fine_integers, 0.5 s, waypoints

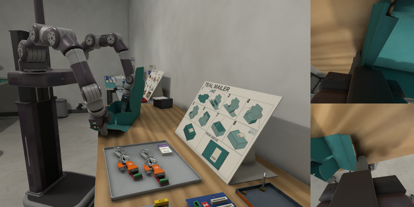R 500 -266 27, -4 44 -90, 10 -89 -44, 0. L 418 146 21, -26 1 -97, 11 -99 -4, 15. Base. Camera 922 -988 355, -24 95 -22, 97 25 3
49999,-26563,2735,-26805,-1518,224,0,41784,14573,2127,-30821,-1854,4061,1500,0,0,0

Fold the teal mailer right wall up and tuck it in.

49342,-21282,8417,-26276,-1546,338,2685,41425,14536,1506,-30630,-1856,4617,1271,1,-1,1
